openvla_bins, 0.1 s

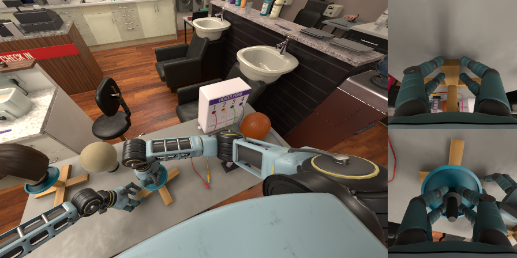R -177 204 563, 0 60 80, -73 55 -41, 11, tips 19 -14 130, 19 13 131, -19 15 130, -19 -15 130. L -269 319 616, 37 35 86, -54 -67 51, 28, tips 18 22 131, 19 -22 131, -19 -22 131, -19 23 131. Base. Camera 711, 0 -60 -80

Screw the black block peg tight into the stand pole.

128 128 128 128 128 128 0 128 128 128 128 128 128 128 128 128 128 128 128 128 128 128 128 128 128 65 128 128 128 128 128 128 128 128 128 128 128 128 128 128 128
